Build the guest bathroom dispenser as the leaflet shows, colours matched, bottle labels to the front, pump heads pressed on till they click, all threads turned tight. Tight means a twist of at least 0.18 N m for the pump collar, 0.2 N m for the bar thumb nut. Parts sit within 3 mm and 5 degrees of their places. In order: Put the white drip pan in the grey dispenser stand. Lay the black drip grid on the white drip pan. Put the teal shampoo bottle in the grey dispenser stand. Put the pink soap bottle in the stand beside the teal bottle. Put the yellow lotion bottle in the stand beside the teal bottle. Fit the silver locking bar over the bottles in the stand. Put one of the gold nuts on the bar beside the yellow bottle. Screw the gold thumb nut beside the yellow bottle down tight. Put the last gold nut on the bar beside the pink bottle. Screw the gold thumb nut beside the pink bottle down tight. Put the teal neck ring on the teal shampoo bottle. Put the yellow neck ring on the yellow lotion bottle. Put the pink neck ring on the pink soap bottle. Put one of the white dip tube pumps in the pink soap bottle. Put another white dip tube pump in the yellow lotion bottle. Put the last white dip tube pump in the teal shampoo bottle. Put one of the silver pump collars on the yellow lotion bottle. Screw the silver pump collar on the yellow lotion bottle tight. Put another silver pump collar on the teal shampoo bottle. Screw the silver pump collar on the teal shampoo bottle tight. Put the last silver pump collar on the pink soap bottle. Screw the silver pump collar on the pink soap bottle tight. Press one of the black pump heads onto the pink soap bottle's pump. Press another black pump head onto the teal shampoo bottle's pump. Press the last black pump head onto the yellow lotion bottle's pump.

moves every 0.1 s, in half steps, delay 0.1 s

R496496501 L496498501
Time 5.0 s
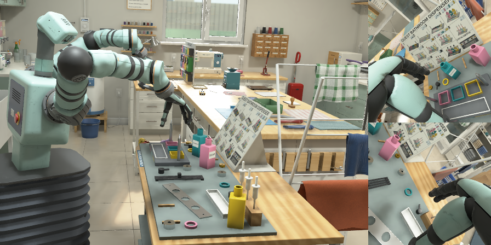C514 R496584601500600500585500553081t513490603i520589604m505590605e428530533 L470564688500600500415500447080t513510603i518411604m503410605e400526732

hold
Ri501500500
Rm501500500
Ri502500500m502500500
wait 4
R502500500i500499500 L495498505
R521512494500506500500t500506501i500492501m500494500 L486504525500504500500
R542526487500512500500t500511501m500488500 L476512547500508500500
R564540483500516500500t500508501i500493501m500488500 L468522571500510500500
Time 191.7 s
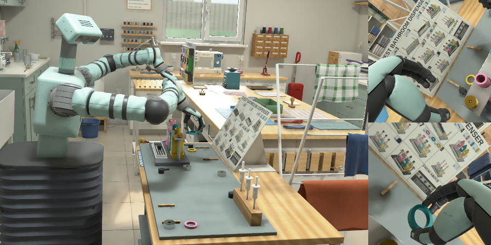C514 R513611691500600501599500515033t512515604i520562606m505560606e478574613 L489587755500600499402500519044t512489604i520433605m506432605e407558802

R450476586
R450482586
R452486584
R456490575
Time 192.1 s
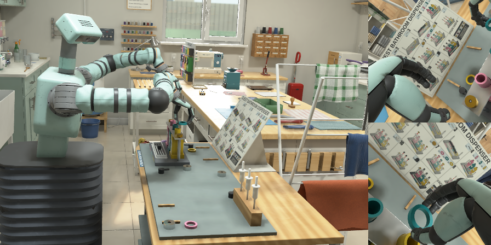C514 R502607710500600500599500515033t512515604i520562606m505560606e477569631 L489587755500600499402500519044t512489604i520433605m506432605e407558802

R462496559
R476508535
R490520512
R496514501t500508499i499497499m500496499
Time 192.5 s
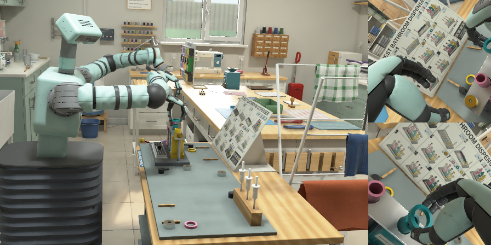C514 R497609719500600500599500515033t512515604i520562606m505560606e475568640 L489587756500600499402500519044t512489604i520433605m506432605e407558802

Rt500506499
Ri500498499
hold
Rm500497499
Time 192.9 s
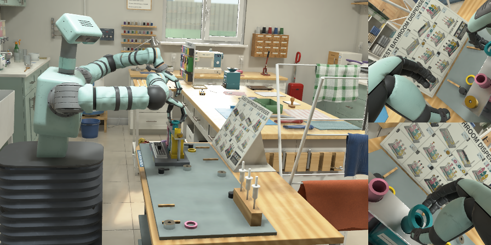C514 R497610720500600501599500515034t512515604i520562605m505560606e475570640 L489587755500600499402500519044t512489604i520433605m506432605e407558802

hold
R499498494
hold
R499496496
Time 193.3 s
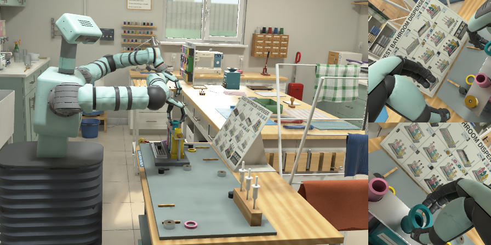C514 R497611719500600501599500515034t512515604i520562605m505561606e475570640 L489587755500600499402500519044t512489604i520433605m506432605e407558802

hold
hold
hold
R496500499498500500500
R494504499496500499500
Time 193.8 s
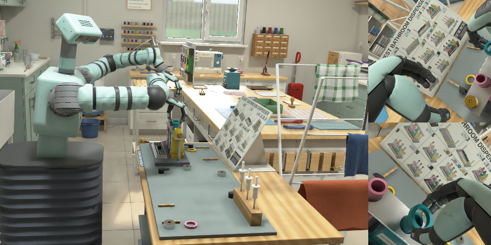C514 R497611719500600501599500515034t512515604i520562605m505561606e475570640 L489587755500600499402500519044t512489604i520433605m506432605e407558802

R495506497496500499500
R497506496
R497506496
R497504496
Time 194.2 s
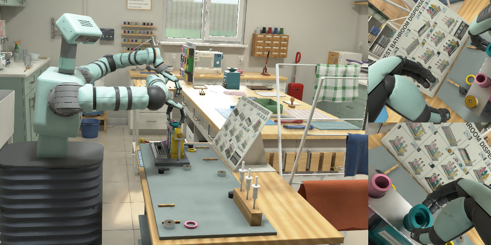C514 R496612719500600498599500515034t512515604i520562605m505561606e474570641 L489587755500600499402500519044t512489604i520433605m506432605e407558802

hold
Rt500507499i499497500m500496499
R500500498t500508499
Rt501509499i499496500m500495499
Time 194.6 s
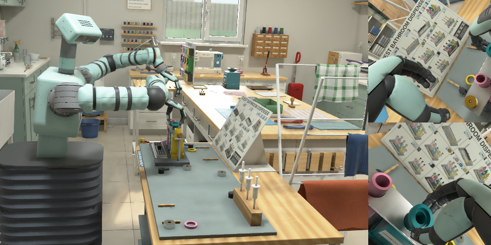C514 R496613719500600498599500515034t512515604i520562605m505560605e474571641 L489587755500600499402500519044t512489604i520433605m506432605e407558802

hold
R497494496501500506500
R498490498504500510500m500496499
R500494498t500508499i500497500
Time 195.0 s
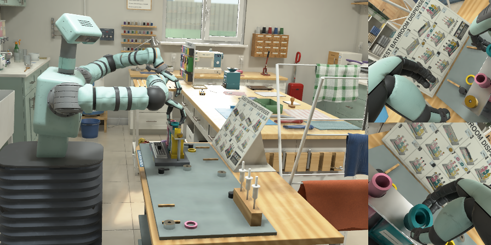C514 R496612719497600499599503515033t513515604i520562605m505560605e475571641 L489587755500600499402500519044t512489604i520433605m506432605e407558802

R499500496t500506499m500497499 L497496496
R497502496
R497502496i500497499
R498502498t500508499m500496499
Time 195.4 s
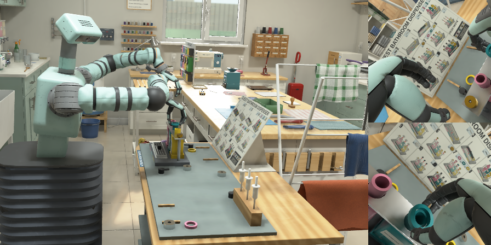C514 R496613719496600500599504515034t513515604i520562606m505560605e475571640 L489587755500600499402500519044t512489604i520433605m506432605e407558802

hold
Rt500509499i499497500
hold
hold
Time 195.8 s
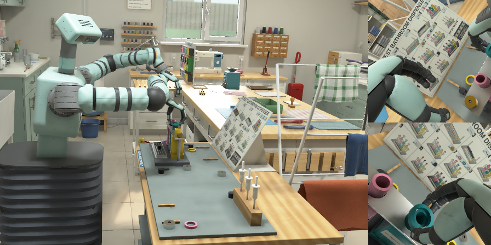C514 R496613719496600500599504515034t513515604i520562605m505560605e475571640 L489587755500600499402500519044t512489604i520433605m506432605e407558802

R497494496505500503500t500506499m500497499
R499488494509500507500i500497499
R499490494509502507500m500496499
R499494496507502505500
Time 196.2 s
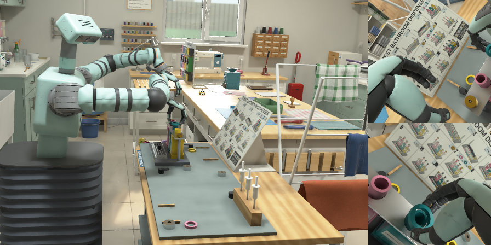C514 R496612719493600504599506515034t512515604i520562605m505561605e475572639 L489587755500600499402500519044t512489604i520433605m506432605e407558802

R499496496
R500500498
R500502500
R498502500
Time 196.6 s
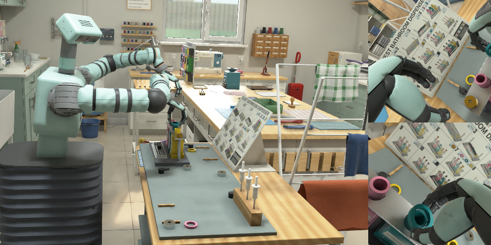C514 R497613719491599506599508515034t512515604i521562605m505560605e475572638 L489587755500600499402500519044t512489604i520433605m506432605e407558802

R496500499
R493496497
R495496495
R497496494
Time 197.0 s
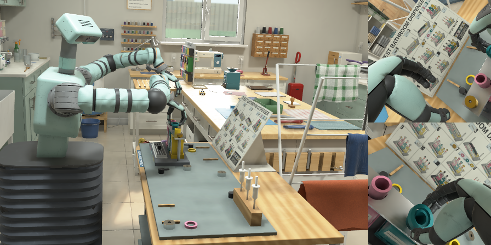C514 R496613719491599506599508515034t512515604i521562605m505560605e475573638 L489587755500600499402500519044t512489604i520433605m506432605e407558802

R499498494
hold
R502496498
hold
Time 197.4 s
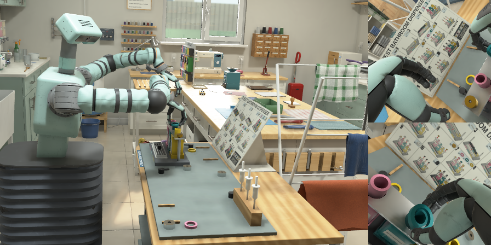C514 R496613719491599506599508515034t512515604i521562605m505560605e476573637 L489587755500600499402500519044t512489604i520433605m506432605e407558802

R498496498
R496498499
hold
R498500498
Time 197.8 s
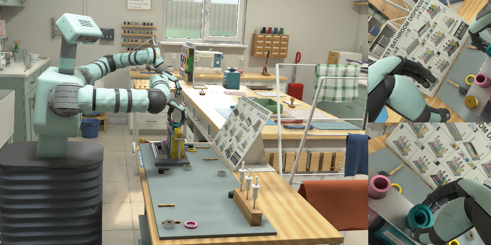C514 R496613719491599506599508515034t512515604i521562605m505560605e475573638 L489587755500600499402500519044t512489604i520433605m506432605e407558802

hold
R497498496
hold
hold
R498506498500500498500
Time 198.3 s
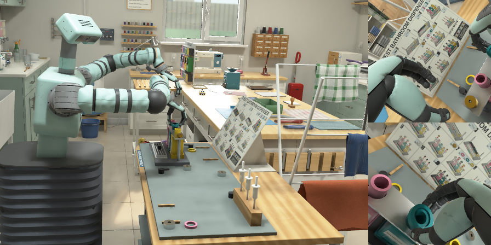C514 R496614719491599506599508515034t512515604i521562605m505560605e475573637 L489587755500600499402500519044t512489604i520433605m506432605e407558802

R496514499497500494500
R496516499495500495500
R496514499495498495500
R496508499
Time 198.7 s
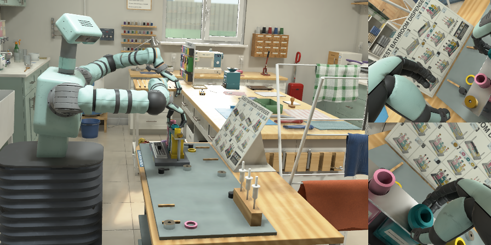C514 R496617719495600503599504515034t512515604i521562605m505560605e475575639 L489587755500600499402500519044t512489604i520433605m506432605e407558802

hold
hold
Rt500504500i500499500m500498500
Rt501500500i500500501m500499500
Rt500499500i500501500m500501500
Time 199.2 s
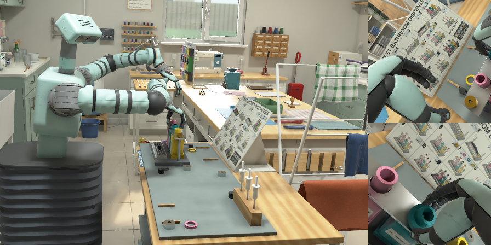C514 R496618719496600503599504515034t512514604i521562605m505560605e475575639 L489587755500600499402500519044t512489604i520433605m506432605e407558802

Rt500498500i500502500m500502500
Rt500498500i500503499m500503500
Rt500497500i500503500m500504500
Rt500494500i500507500m500512500
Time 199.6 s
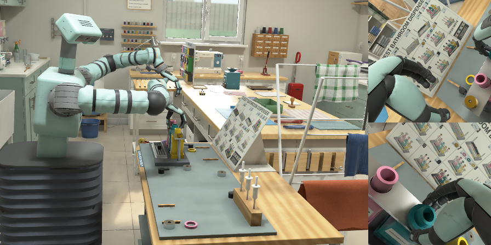C514 R496618719495600503599504515038t513512605i521564605m505562605e475575639 L489587755500600499402500519044t512489604i520433605m506432605e407558802

Rt500495500m500513500
Ri499505500m500513500
Rm500503500
Rm500498500
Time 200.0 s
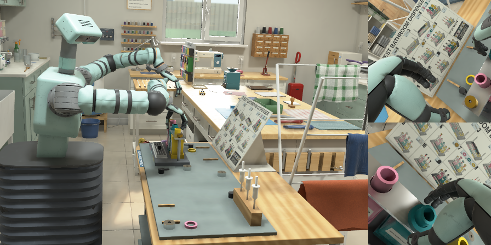C514 R496618719495600503599504515053t513507605i520571605m505575605e475575639 L489587755500600499402500519044t512489604i520433605m506432605e407558802

hold
R497484496
R497462496
R499452482500498500500
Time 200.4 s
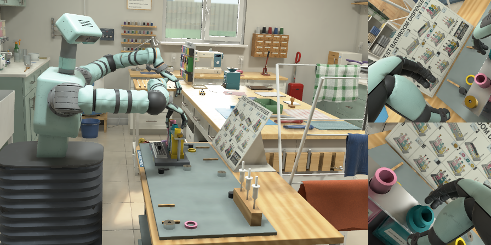C514 R496616719495600503599504515052t513507604i520571605m505572605e475574639 L489587755500600499402500519044t512489604i520433605m506432605e407558802

R503456459500496498500
R506464432500494498500
R510468409500490500500
R512470396500488500500
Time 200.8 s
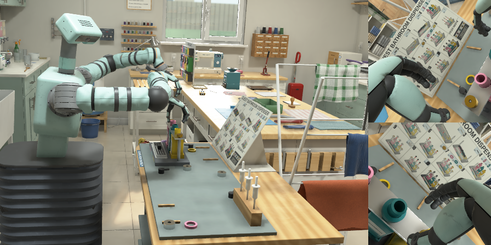C514 R497607709497600503598503520052t513507604i520571605m505572605e477569630 L489587755500600499402500519044t512489604i520433605m506432605e407558802

R512472392498488500500
R512472392498490500500
R512472392498490498500e484506397
R510470393498488498500
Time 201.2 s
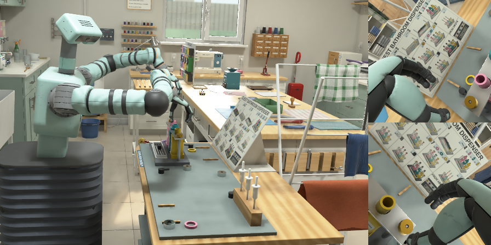C514 R501601685498600502596502528052t513507604i520571605m505572605e478568606 L489587755500600499402500519044t512489604i520433605m506432605e407558802

R512472392498488500500
R513472390498488500500
R511472390498488500500
R512470392498490498500
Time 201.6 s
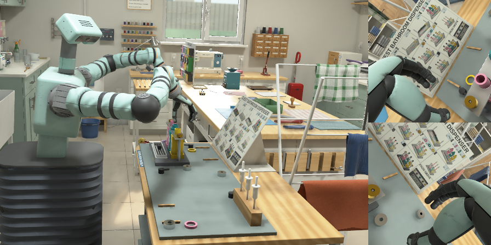C514 R505595659498600501592501538052t513507604i520571605m505572605e468568578 L489587755500600499402500519044t512489604i520433605m506432605e407558803

R512470392498490498500e444500423
R512472394498488500500
R513474398500490500500
R509476413500492498500
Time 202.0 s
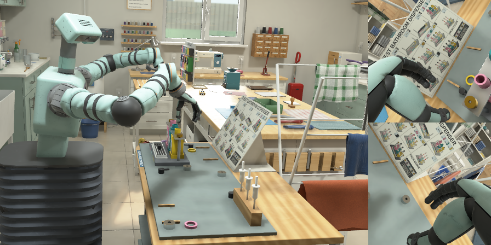C514 R508590639499600501589500545052t513507604i520571605m505572605e459567565 L489587755500600499402500519044t512489604i520433605m506432605e407558802

R507480434498492498500
R505488459
hold
R498496498
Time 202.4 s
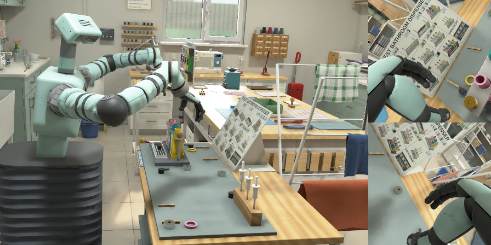C514 R510587626500600501587500549052t513507604i520571605m505572605e449565556 L489587755500600499402500519044t512489604i520433605m506432605e407558802

hold
hold
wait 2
R498498500
hold
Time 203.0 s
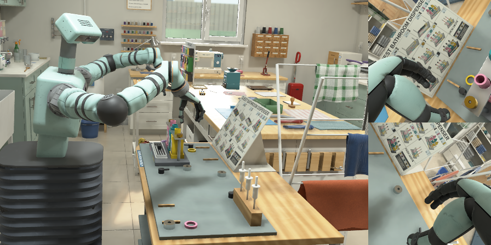C514 R510587626500600500587500549052t513507604i520571605m505572605e449565556 L489587755500600499402500519044t512489604i520433605m506432605e407558802

hold
R496498501 B501500500
B507494499
B517484498
B526475498
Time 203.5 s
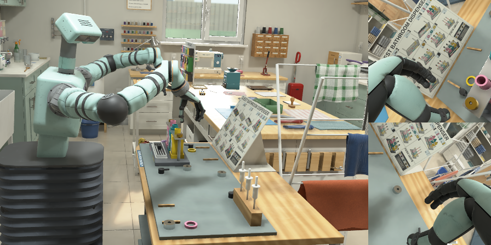C514 R510586626501600500587500549052t513507604i520571605m505572605e451565555 L490586754501600499402501519044t512489604i520433605m506432605e409558802

B529473498
B524478498
B513488498
hold
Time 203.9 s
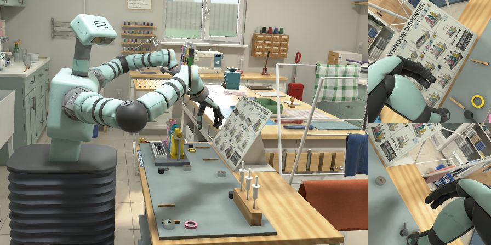C514 R527589614499600501588501548052t513507604i520571605m505572605e463566547 L507588742499600500402499519044t512489604i520433605m506432605e423558793

hold
hold
hold
hold
